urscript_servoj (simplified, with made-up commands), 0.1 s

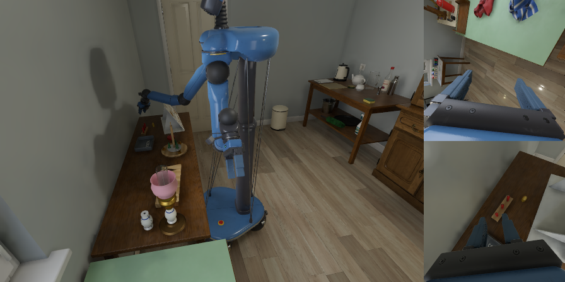R joints 20 31 70 -15 -69 -155, 677 -495 1001, 41 -41 -81, -70 -72 1, 34. L joints 92 6 140 0 -104 99, 68 648 1169, -2 68 -73, 17 -72 -67, 94. Torso joints 783. Base. Camera 182 1246 1668, -5 -86 -50, -100 8 -5
right: servoj([0.3567, 0.5443, 1.2284, -0.2613, -1.2044, -2.7061])
right: rq_move(162)
left: servoj([1.6010, 0.1039, 2.4476, 0.0037, -1.8065, 1.7235])
left: rq_move(0)
set_torso([0.783])
set_base([0.000, 0.000, 0.0000])

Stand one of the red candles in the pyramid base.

right: servoj([0.3662, 0.5928, 1.1415, -0.2591, -1.1633, -2.6979])
left: servoj([1.6023, 0.1043, 2.4462, 0.0045, -1.8057, 1.7230])
set_base([0.000, 0.000, -0.0001])
